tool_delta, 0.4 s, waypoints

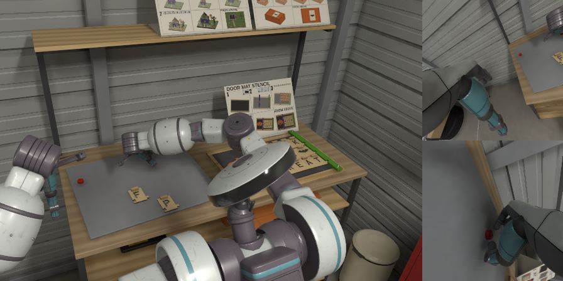R -219 999 1422, 55 79 28, -43 -2 90, 20, tips 24 30 133, 25 86 135, 8 54 93. L -430 718 795, -1 100 0, 66 0 -75, 119, tips 21 14 152, 30 -130 154, 6 -130 154. Base. Camera 1021, 3 53 85, 100 -6 0

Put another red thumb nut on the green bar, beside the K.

R507500509500500500500t500500500i500500500m499500500 B500500500
